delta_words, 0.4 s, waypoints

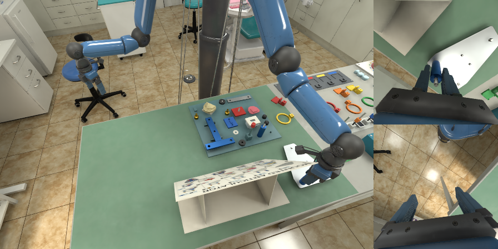R -524 650 778, 0 100 0, 85 0 -53, 94. L 437 689 273, 0 100 0, 66 0 75, 30. Base. Camera 761, -3 79 62, 100 4 0

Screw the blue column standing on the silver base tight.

R right 0 L right 0 ccw 5 close 10 B500500500
